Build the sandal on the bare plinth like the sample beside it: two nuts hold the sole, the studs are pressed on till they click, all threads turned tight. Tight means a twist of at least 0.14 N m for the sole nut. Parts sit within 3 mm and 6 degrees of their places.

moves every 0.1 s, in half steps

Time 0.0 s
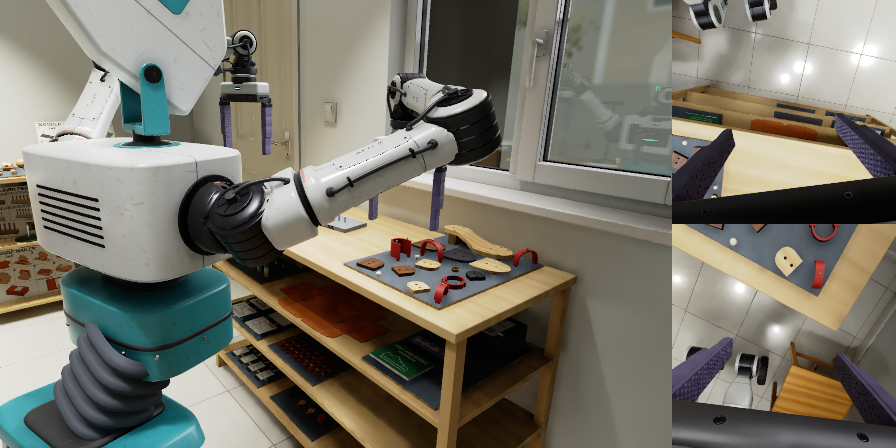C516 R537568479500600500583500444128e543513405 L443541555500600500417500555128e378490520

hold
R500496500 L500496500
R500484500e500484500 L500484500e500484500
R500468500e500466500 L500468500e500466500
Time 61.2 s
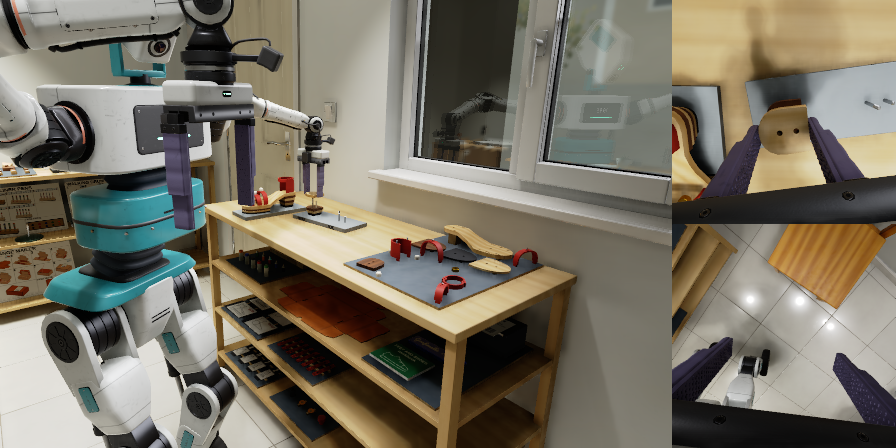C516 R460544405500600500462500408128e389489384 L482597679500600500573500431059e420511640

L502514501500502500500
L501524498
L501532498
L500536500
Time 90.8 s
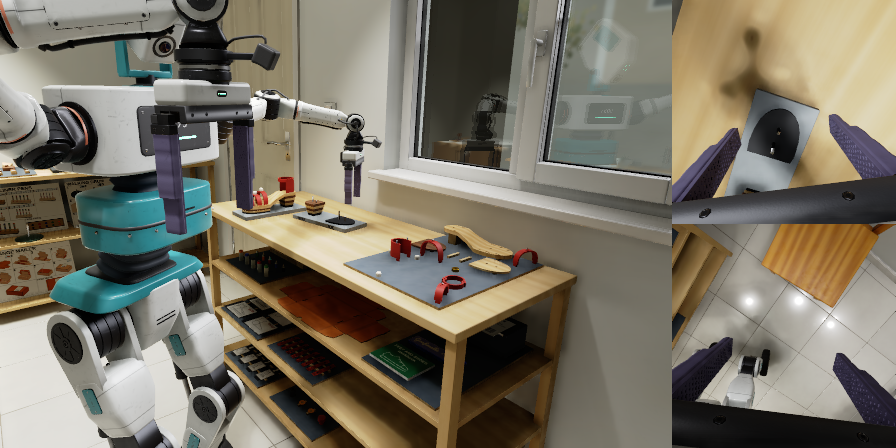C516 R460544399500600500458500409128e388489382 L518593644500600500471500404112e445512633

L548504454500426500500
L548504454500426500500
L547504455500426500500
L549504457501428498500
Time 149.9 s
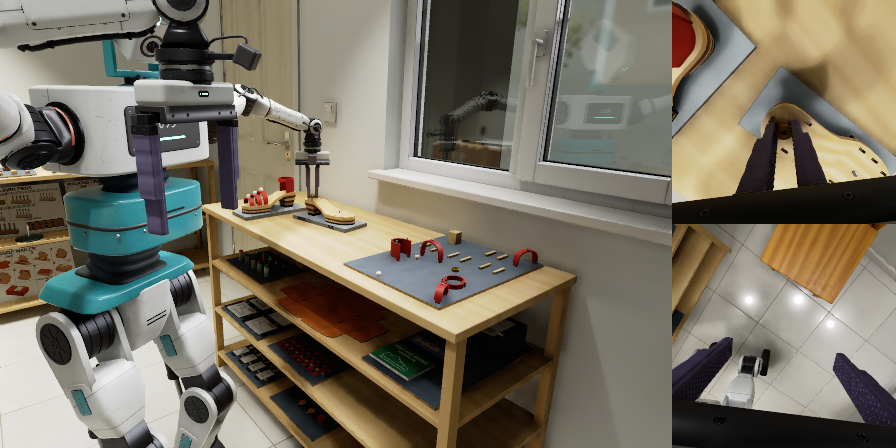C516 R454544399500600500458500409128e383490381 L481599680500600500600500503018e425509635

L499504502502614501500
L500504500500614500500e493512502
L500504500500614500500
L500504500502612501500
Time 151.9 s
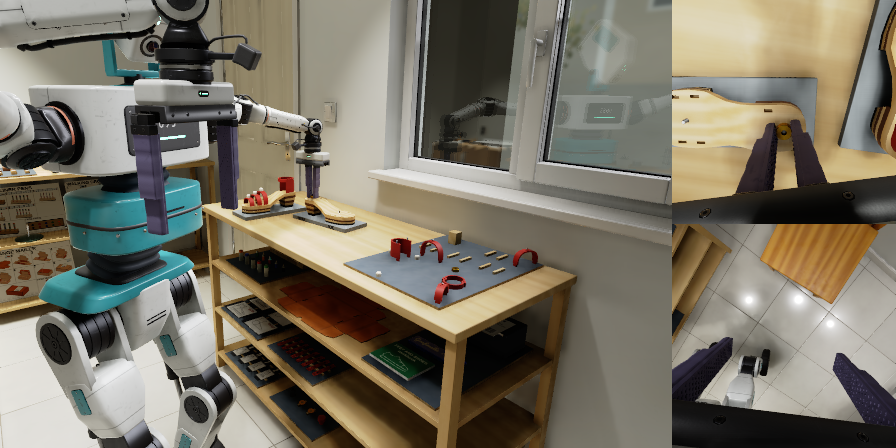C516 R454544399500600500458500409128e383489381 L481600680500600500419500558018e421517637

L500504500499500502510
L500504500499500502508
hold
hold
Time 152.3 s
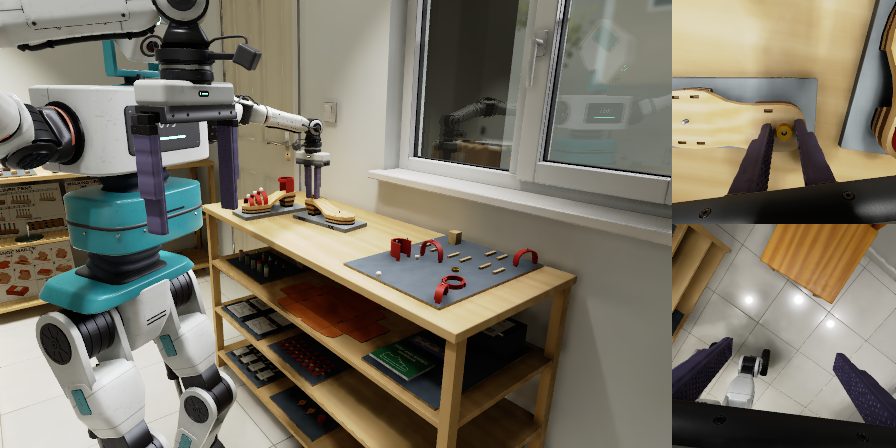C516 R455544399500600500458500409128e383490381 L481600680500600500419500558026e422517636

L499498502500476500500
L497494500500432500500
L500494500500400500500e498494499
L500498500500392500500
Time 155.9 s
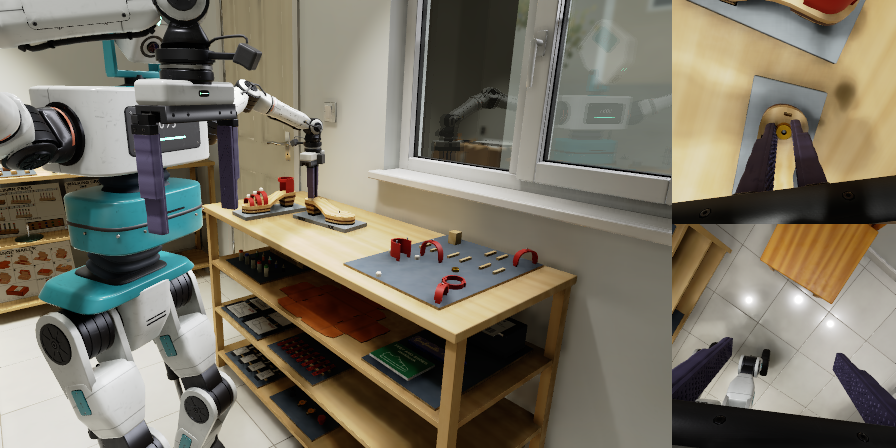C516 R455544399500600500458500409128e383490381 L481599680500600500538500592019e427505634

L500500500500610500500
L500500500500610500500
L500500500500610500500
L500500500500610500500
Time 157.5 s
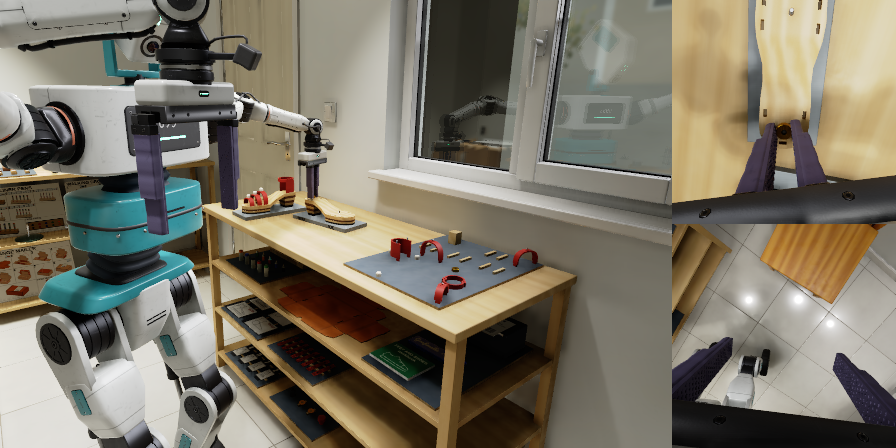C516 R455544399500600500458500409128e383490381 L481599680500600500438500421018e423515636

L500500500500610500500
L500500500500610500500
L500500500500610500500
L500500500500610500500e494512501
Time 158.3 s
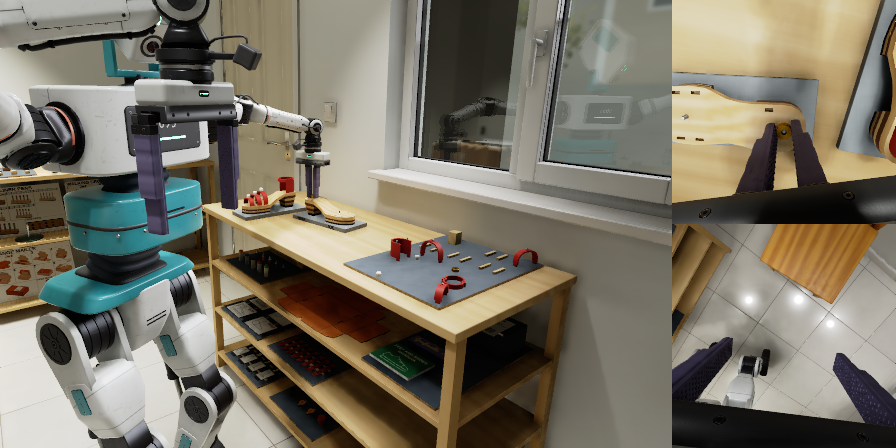C516 R455544399500600500458500409128e383490381 L481600680500600500418500557018e422517636

hold
hold
L500500500500500500510
L500500500500500500507
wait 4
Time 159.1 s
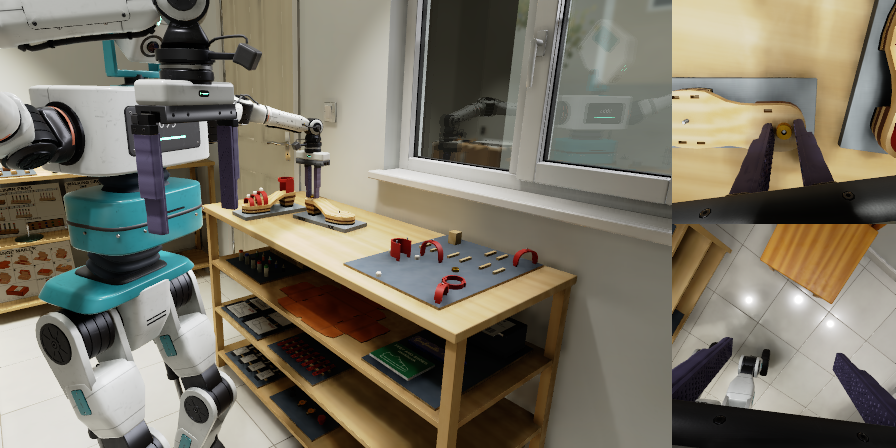C516 R455544399500600500458500409128e383490381 L481600680500600500419500558026e422517636

hold
hold
L500500500500492500500
L500500500500454500500
L500500500500414500500e498498499
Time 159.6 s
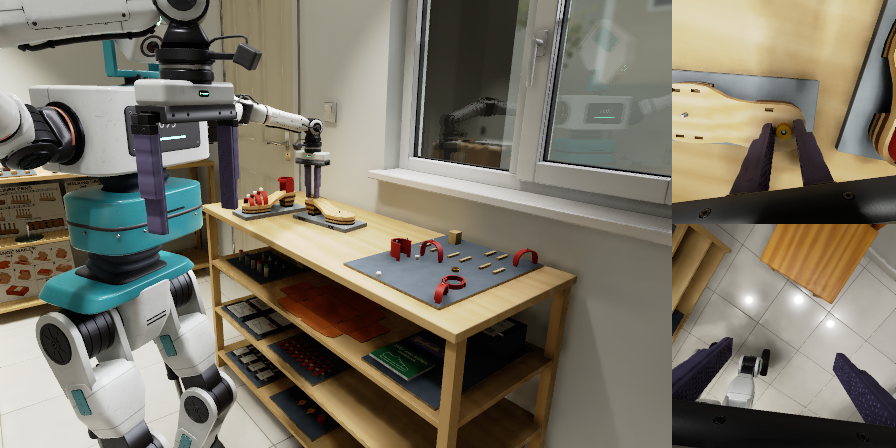C516 R455544399500600500458500409128e383490381 L481600680500600500415500553025e422516636

L500500500500394500500
L500500500500390500500
L500500500500390500500e498496499
L500500500501390498500
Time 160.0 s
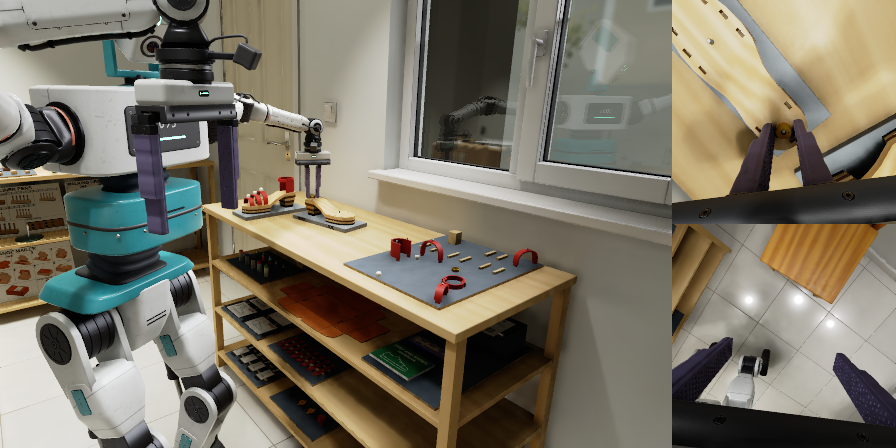C516 R455544399500600500458500409128e383489381 L481600680500600500406500467025e422515636

L500500500500390500500
L500500500500390500500
L500500500500390500500e501494498
L500500500501390498500
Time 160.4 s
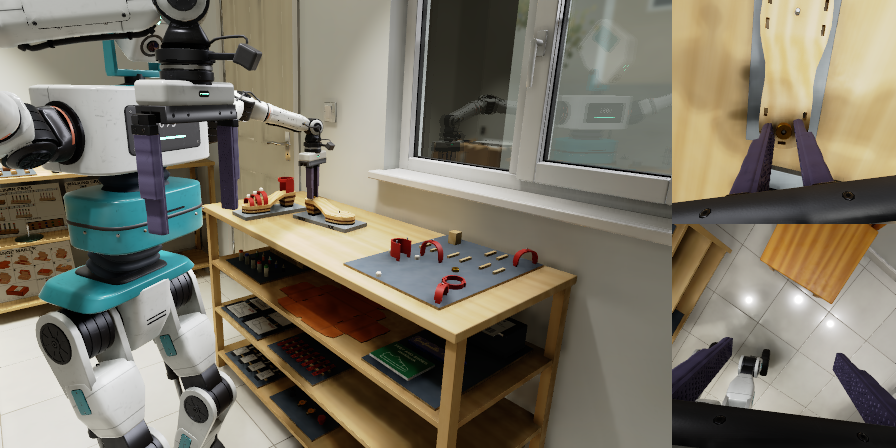C516 R455544399500600500458500409128e383489381 L481600680500600500461500408025e423513636

L500500500501392498500
L500500500500392500500e503498500
L500500500498390499500
L500500500500390500500
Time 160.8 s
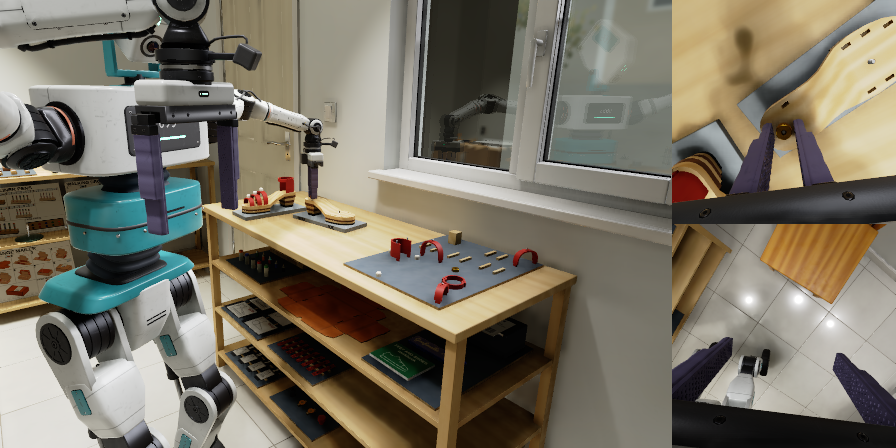C516 R455544399500600500458500409128e383490381 L481600680500600500531500405025e423512636

L499500502500390500500
L500500500500390500500
L500500500500390500500e504492498
L501500498500390500500
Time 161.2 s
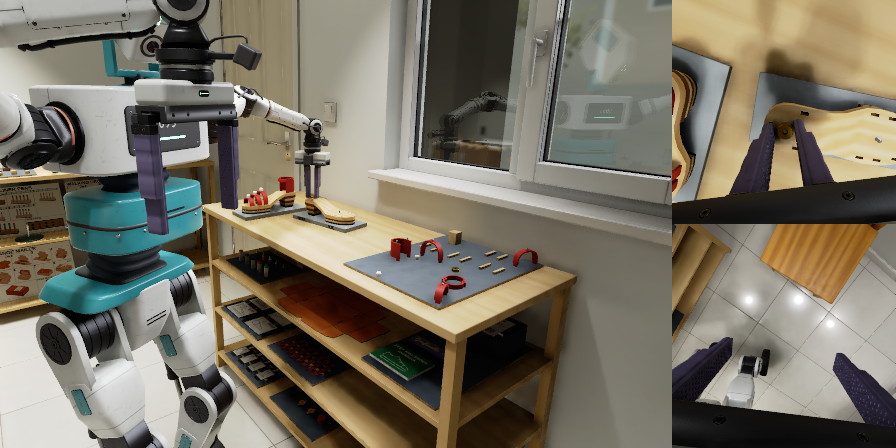C516 R455544399500600500458500409128e383490381 L481600680500600500595500469025e425510635

L501500498500390500500
L500500500500392500500e506494499
L499500502500392500500
L499500502500390500500
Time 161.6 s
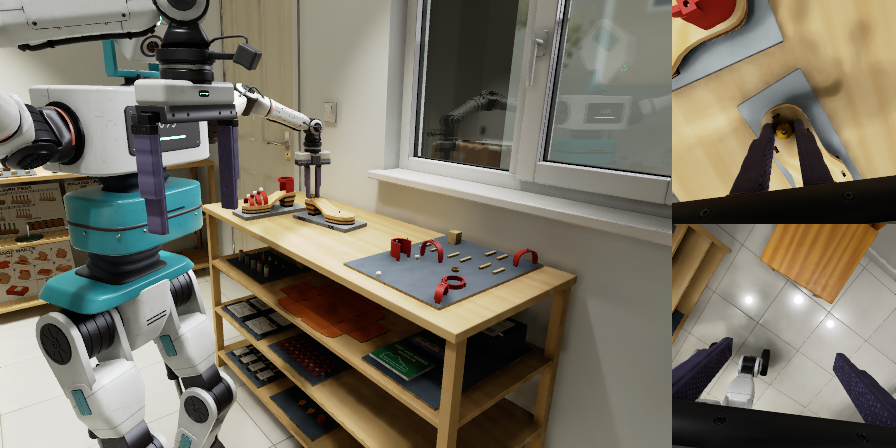C516 R455544399500600500458500409128e383490381 L481600680500600500588500548025e426508635

L500500500500390500500
L501500498500390500500e504494498
L501500498500390500500
L500500500500398500474
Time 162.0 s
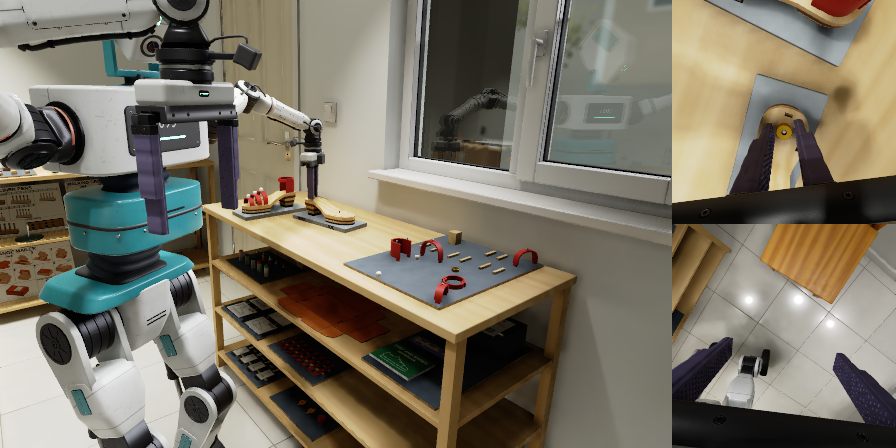C516 R455544399500600500458500409128e383490381 L481600680500600500533500594025e427506634

L500500500500436500500
L500500500
hold
L500500500500500500500
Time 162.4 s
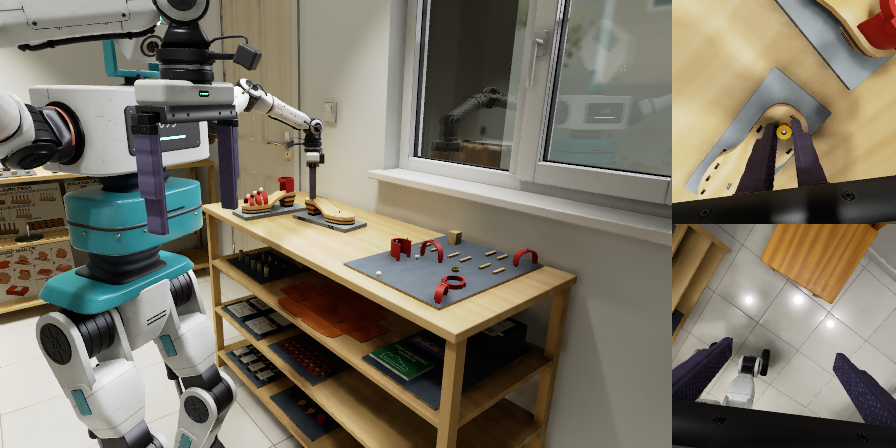C516 R455544399500600500458500409128e383490381 L481600680500600500495500600019e428505634

hold
L500500500500508500500
L499500502500546500500
L499500502500588500500
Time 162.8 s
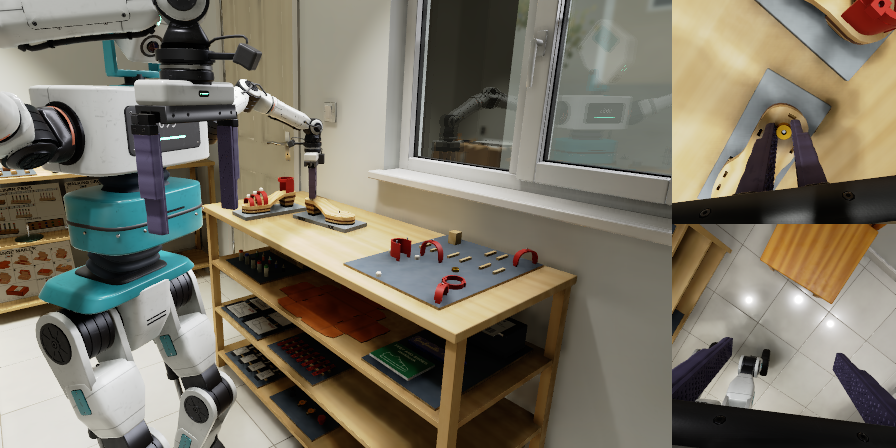C516 R455544399500600500458500409128e383490381 L481600680500600500509500600019e428505634

L500500500500606500500e489514504
L500500500500608500500
L500500500500610500500
L499500502500610500500
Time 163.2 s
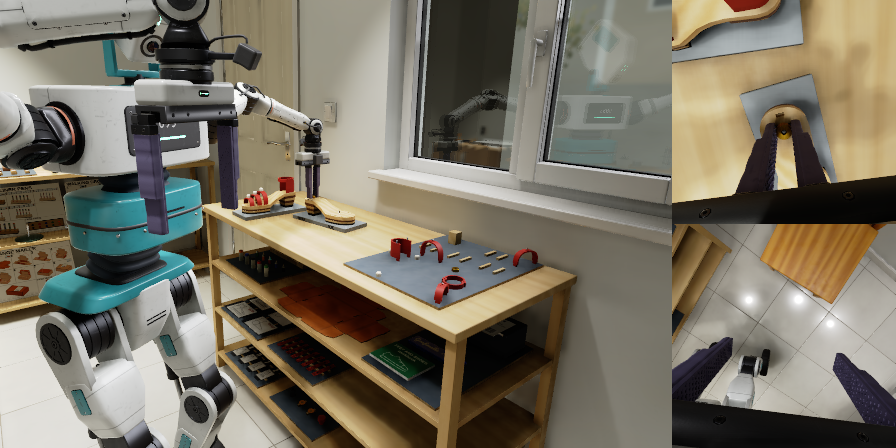C516 R455544399500600500458500409128e383490381 L481600680500600500579500562019e426508635

L500500500500610500500e490512503
L500500500500610500500
L500500500500610500500
L500500500500610500500
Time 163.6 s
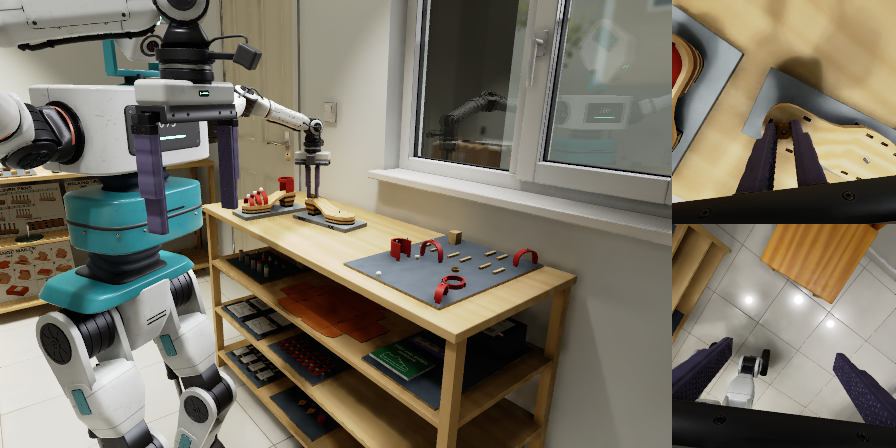C516 R455544399500600500458500409128e383489381 L481600680500600500596500473019e425510635

L500500500500610500500e489514501
L500500500500610500500
L500500500500610500500
L500500500500608500500
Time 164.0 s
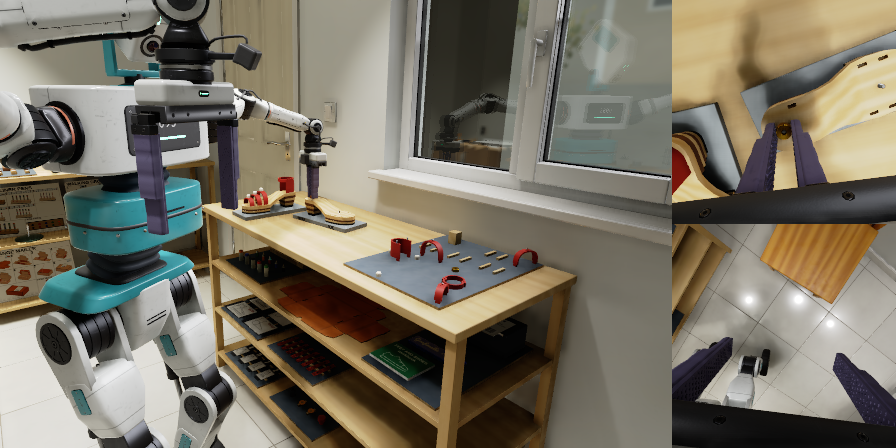C516 R455544399500600500458500409128e383489381 L481600680500600500546500411019e424512636

L500500500500608500500
L500500500500610500500e494508501
L500500500500610500500
L500500500500610500500
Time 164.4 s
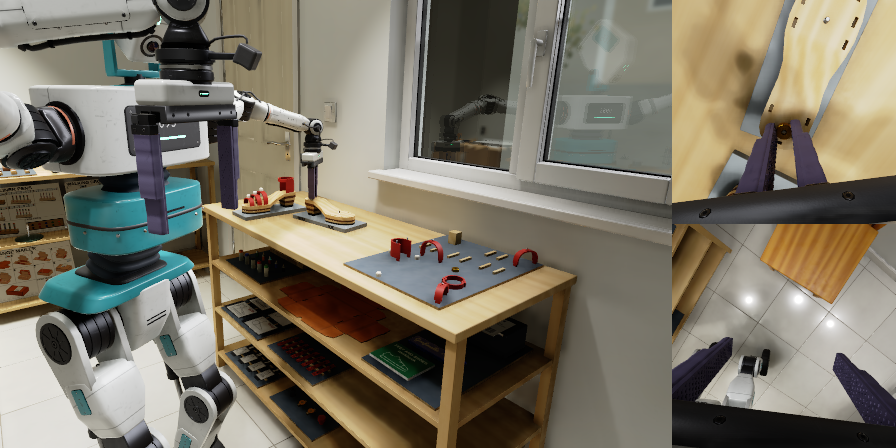C516 R455544399500600500458500409128e383490381 L481600680500600500466500406019e423513636

L500500500500610500500e492514501
L500500500500610500500
L500500500500610500500
L500500500500610500500
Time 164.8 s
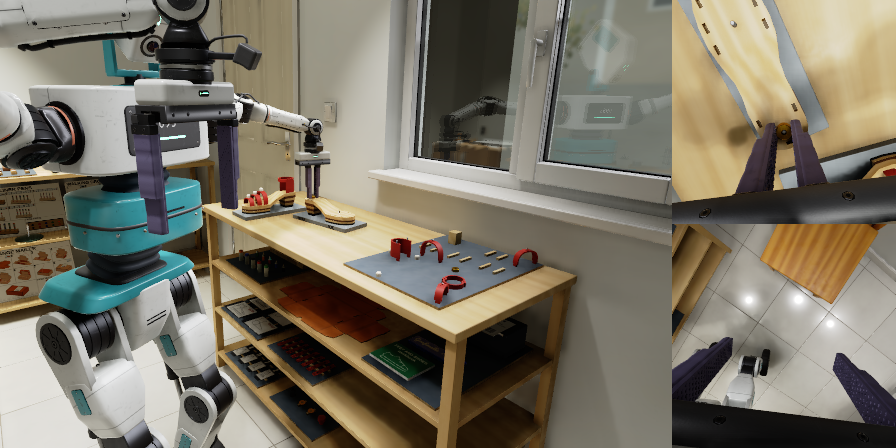C516 R455544399500600500458500409128e383489381 L481600680500600500407500462019e422515636

L500500500500610500500
L500500500500610500500e494512501
L500500500500610500500
L500500500500602500500
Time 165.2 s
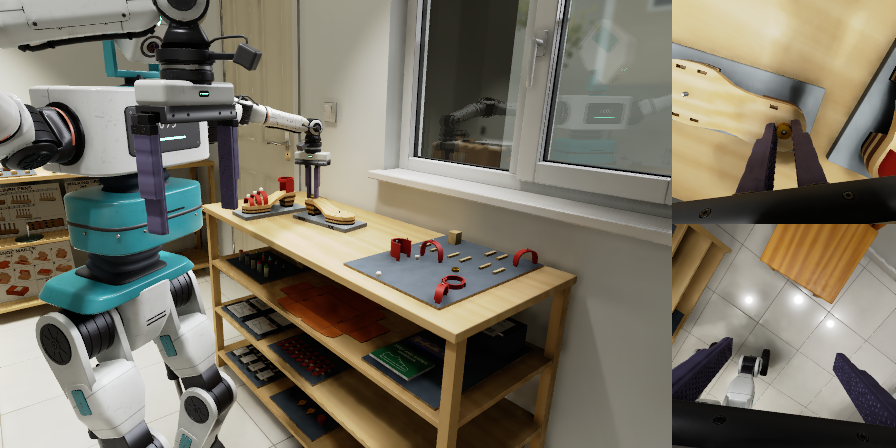C516 R455544399500600500458500409128e383490381 L481600680500600500409500542019e422517636

L500500500500564500500
hold
hold
L500500500500500500500
L500500500500500500510
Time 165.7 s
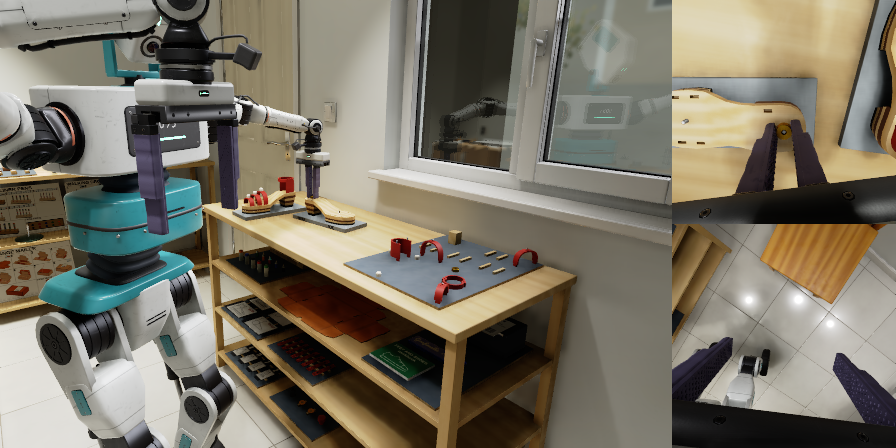C516 R455544399500600500458500409128e383490381 L481600680500600500419500558019e422517636

L500500500500500500507
hold
hold
L500500500500492500500
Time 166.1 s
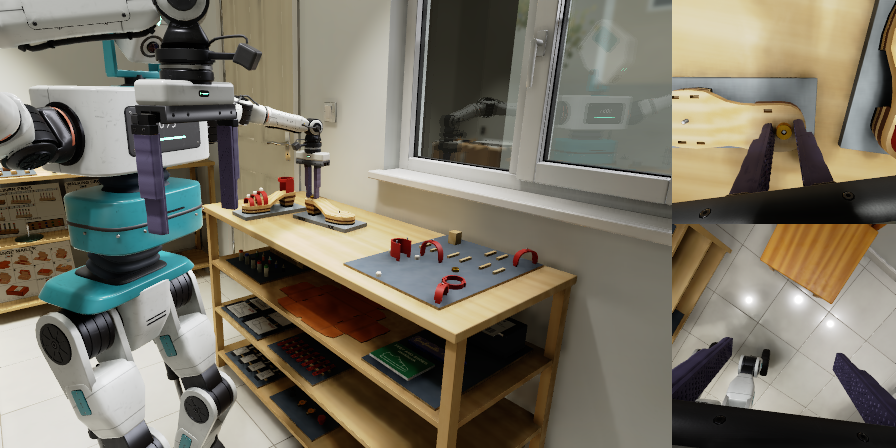C516 R455544399500600500458500409128e383490381 L481600680500600500418500558026e422517637

L500500500500454500500
L500500500500414500500
L500500500500394500500e500500500
L500500500500390500500
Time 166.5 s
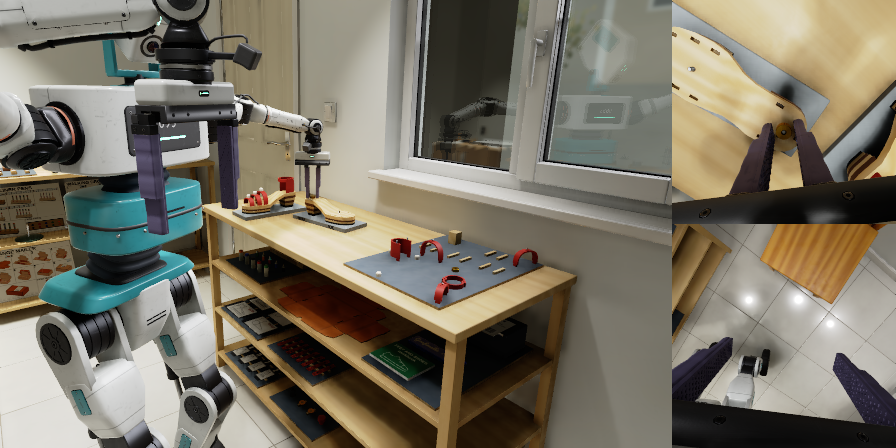C516 R455544399500600500458500409128e383490381 L481600680500600500400500508026e422516636

L500500500500390500500
L500500500500390500500
L500500500501390498500
L500500500501390498500e497498500
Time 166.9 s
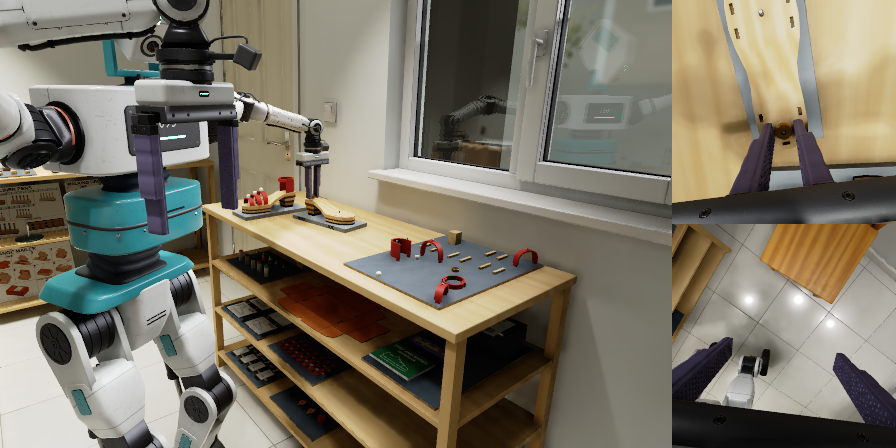C516 R455544399500600500458500409128e383489381 L481600680500600501434500424026e423514636

L500500500498390499500
L500500500498390499500
L500500500500392500500
L500500500500392500500
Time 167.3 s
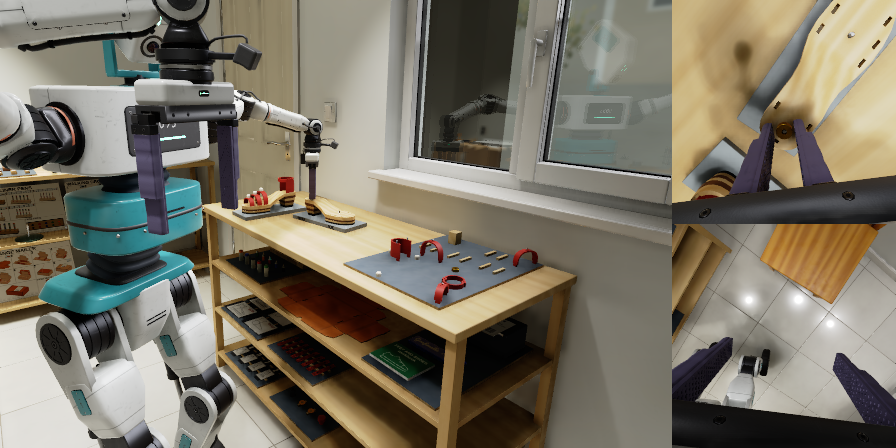C516 R455544399500600500458500409128e383490381 L481600680500600500511500401026e423513636

L500500500500390500500e501494498
L500500500500390500500
L500500500500390500500
L500500500500390500500
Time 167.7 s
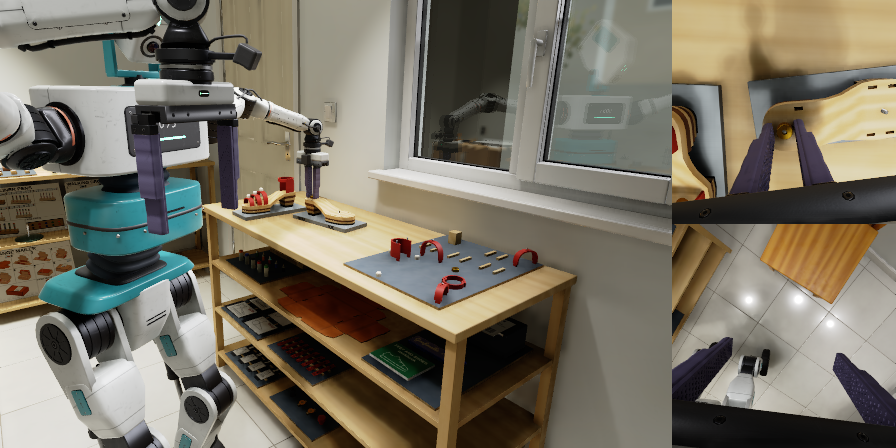C516 R455544399500600500458500409128e383490381 L481600680500600500581500441026e424511636

L500500500500390500500e501494498
L500500500500390500500
L500500500500390500500
L500500500500392500500
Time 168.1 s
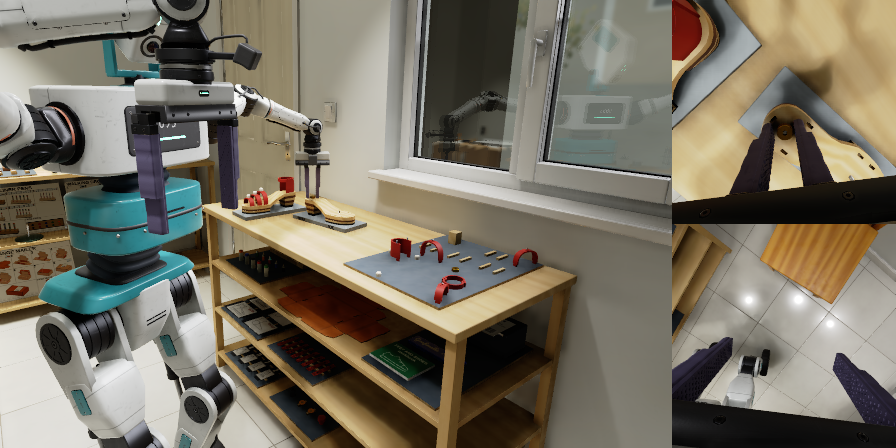C516 R455544399500600500458500409128e383490381 L481600680500600500598500520026e425509635

L501500498500392500500e504492498
L500500500500390500500
L500500500500390500500
L500500500500390500500e507492498
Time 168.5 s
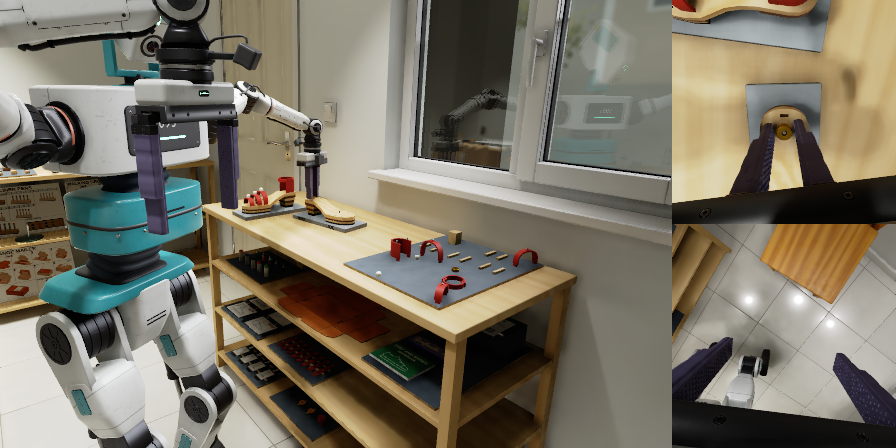C516 R455544399500600500458500409128e383490381 L481600680500600500560500580026e426507635

L500500500500390500500
L500500500500398500474
L500500500500436500500
hold
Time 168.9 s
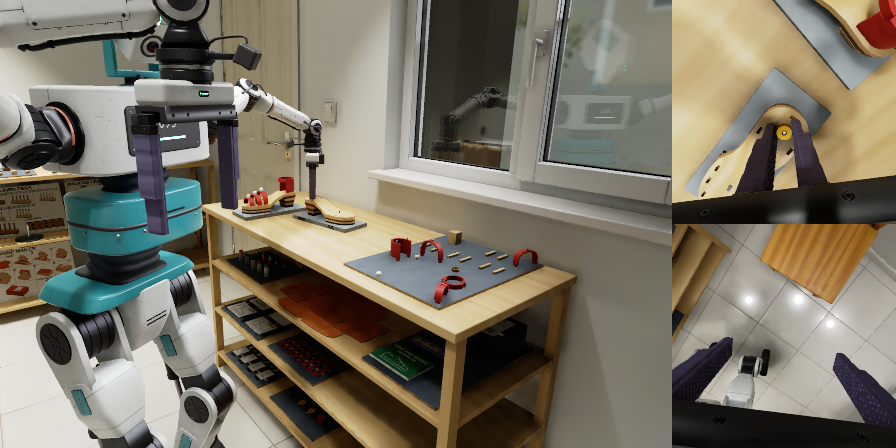C516 R455544399500600500458500409128e383490381 L481600680500600500495500600019e428505634

hold
L500500500500508500500
L500500500500546500500
L500500500500588500500e491514505
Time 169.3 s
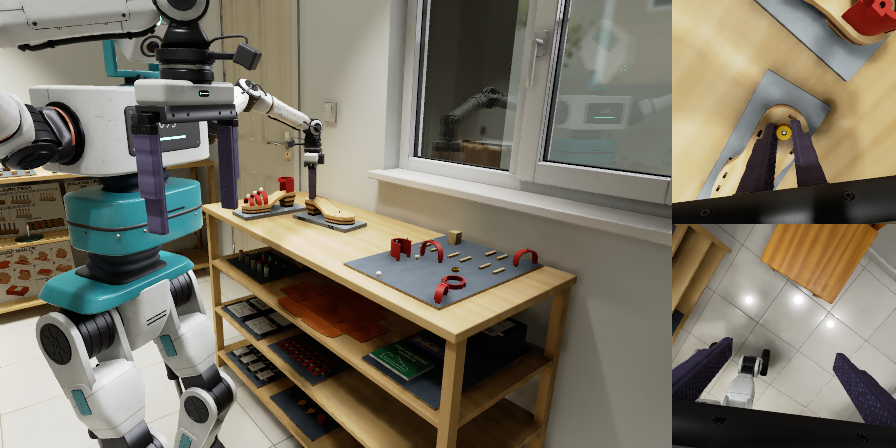C516 R455544399500600500458500409128e383490381 L481600680500600500518500598018e428505634

L500500500500606500500
L500500500500608500500
L500500500500610500500
L500500500499610502500e496512502
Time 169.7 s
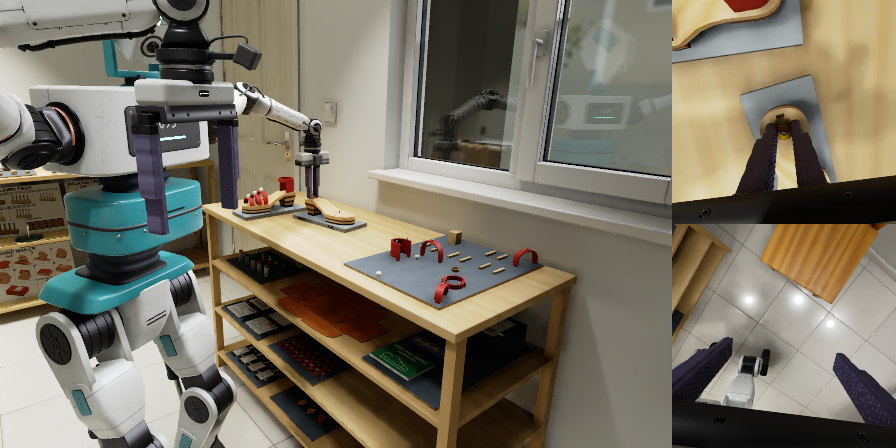C516 R455544399500600500458500409128e383490381 L481600680500600500585500553018e426507635

L500500500500610500500
L500500500500610500500
L500500500500610500500e495514504
L498500499500610500500
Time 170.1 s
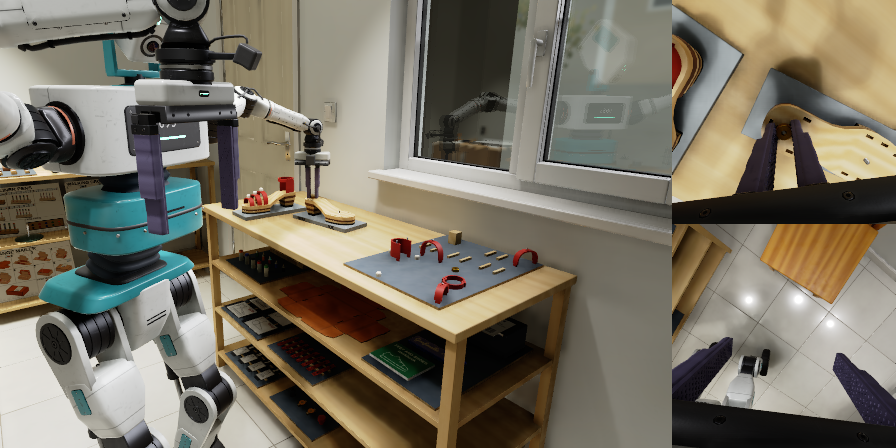C516 R455544399500600500458500409128e383489381 L481600680500600500596500473018e425510635

L498500499502610501500
L498500499502610501500
L498500499500610500500e493512502
L498500499500610500500
